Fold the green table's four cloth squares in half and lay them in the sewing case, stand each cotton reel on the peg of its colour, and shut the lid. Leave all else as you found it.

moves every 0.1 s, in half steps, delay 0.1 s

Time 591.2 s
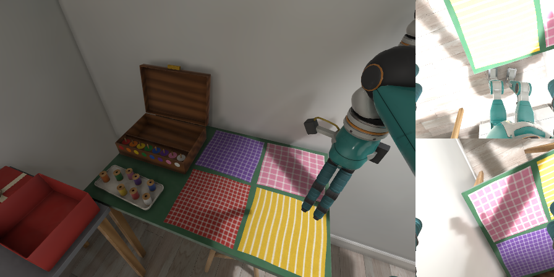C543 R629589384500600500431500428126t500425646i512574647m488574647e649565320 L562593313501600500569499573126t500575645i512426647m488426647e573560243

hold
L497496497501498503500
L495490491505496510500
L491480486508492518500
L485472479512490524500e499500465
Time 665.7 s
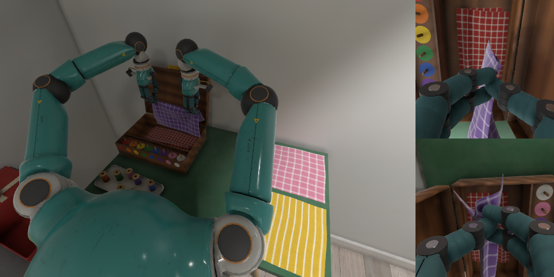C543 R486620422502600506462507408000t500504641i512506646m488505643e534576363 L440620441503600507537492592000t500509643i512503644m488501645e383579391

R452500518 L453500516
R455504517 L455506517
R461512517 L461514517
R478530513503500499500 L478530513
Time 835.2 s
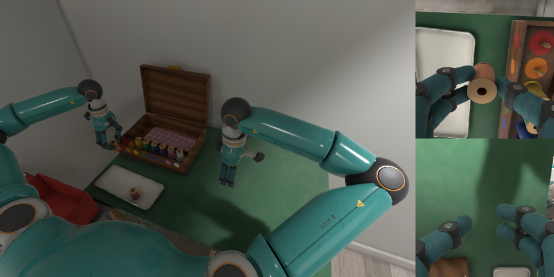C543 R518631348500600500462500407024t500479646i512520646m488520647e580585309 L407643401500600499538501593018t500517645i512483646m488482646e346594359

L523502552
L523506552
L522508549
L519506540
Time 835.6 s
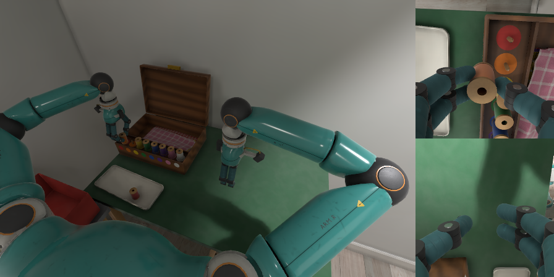C543 R518631348500600500462500407024t500479646i512520646m488520647e580585309 L412643412500600499538501593018t500517645i512483646m488482646e355595366

L512504529
L505500515
hold
hold
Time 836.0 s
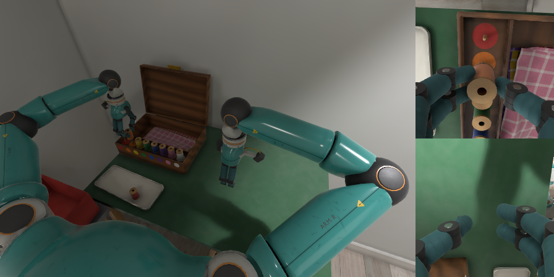C543 R518631348500600500462500407024t500479646i512520646m488520647e580585309 L415644418500600499538501593018t500517645i512483646m488482646e360596370

L500500500
hold
L500504500
L500508500
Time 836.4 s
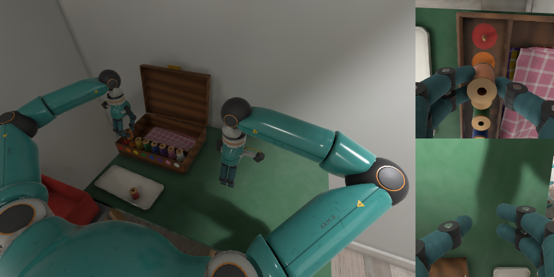C543 R518631348500600500462500407024t500479646i512520646m488520647e580585309 L415644418500600500538500593018t500517645i512483646m488482646e360596370

L500512500
L500512500
L500512500
L500512500
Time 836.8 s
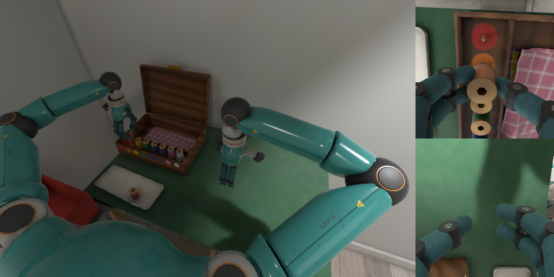C543 R518631348500600500462500407024t500479646i512520646m488520647e580585309 L415647418500600500538500593018t500517645i512483646m488482646e359597370

L500512500
L499510502
L499510502
L500512500
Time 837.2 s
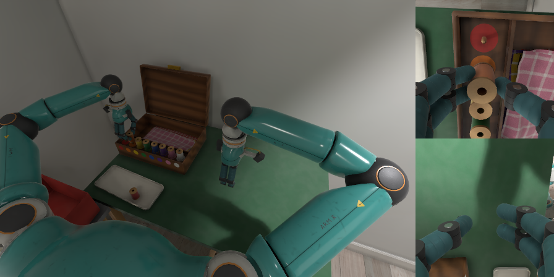C543 R518631348500600500462500407024t500479646i512520646m488520647e580585309 L415649419500600500537500593018t500517645i512483646m488482646e359598370

L500512500
L500512500
L500512500
L500510500
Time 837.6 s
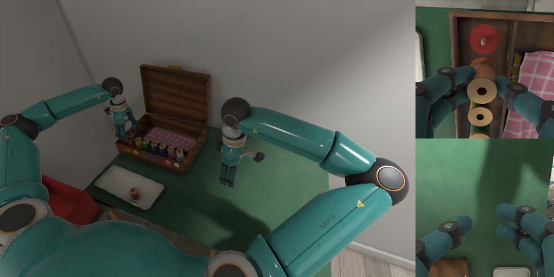C543 R518631348500600500462500407024t500479646i512520646m488520647e580585309 L415652418500600500537500593018t500517645i512483646m488482646e359599370

L502508501
L500508500
L500508500
L500508500
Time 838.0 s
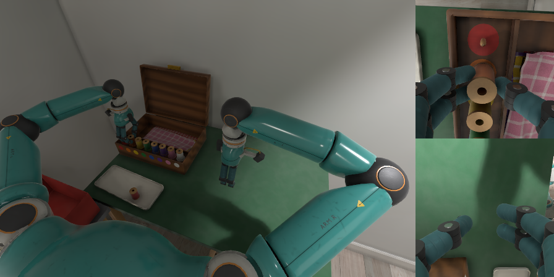C543 R518631348500600500462500407024t500479646i512520646m488520647e580585309 L415654419500600500538500593018t500517645i512483646m488482646e359600370

L500506500
L500500500
hold
hold
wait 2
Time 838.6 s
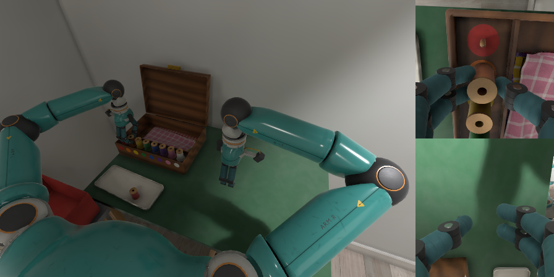C543 R518631348500600500462500407024t500479646i512520646m488520647e580585309 L415654419500600500538500593018t500517645i512483646m488482646e359600370

hold
Lt500490497i500508498m500509497
Lt500496499i500503499m500504499
Lt500501500i500499500m500499500
Lt500502500i500498500m500498500
Lt500503500i500497500m500497500
Lt500504500i500496500m500496500
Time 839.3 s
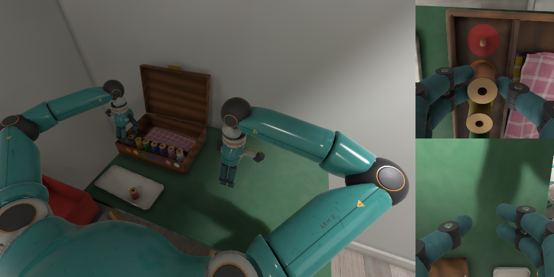C543 R518631348500600500462500407024t500479646i512520646m488520647e580585309 L415654419500600500538500593022t500520646i512481646m488480646e359600370

Lt500508500i500492500m500492500
hold
Lt500505500
hold
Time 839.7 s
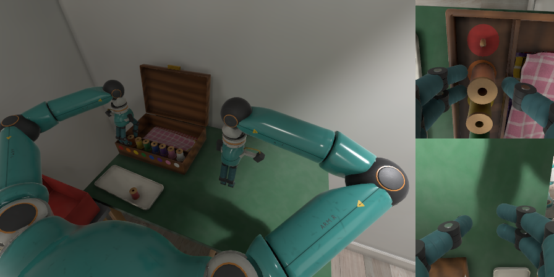C543 R518631348500600500462500407024t500479646i512520646m488520647e580585309 L415654419500600500538500593036t500527646i512474646m488473647e359600370

hold
Lt500501500
hold
L500498500
L500494500
L500486500
L501476498
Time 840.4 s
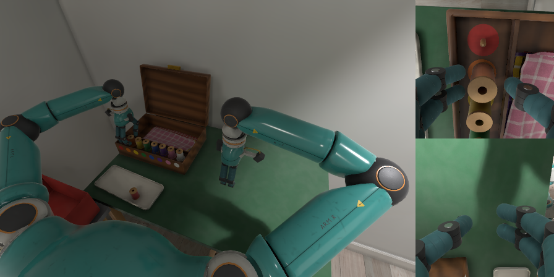C543 R518631348500600500462500407024t500479646i512520646m488520647e580585309 L415653419500600500538500593040t500529646i512473646m488472647e359599370

L500466500
L500460500
L500472500
hold
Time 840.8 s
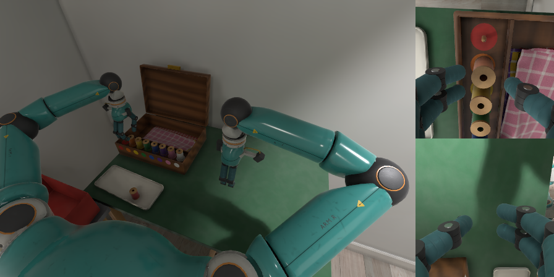C543 R518631348500600500462500407024t500479646i512520646m488520647e580585309 L415646418500600500537500593040t500529646i512473646m488472647e360597370

hold
L501500486
L504498467
L507498449
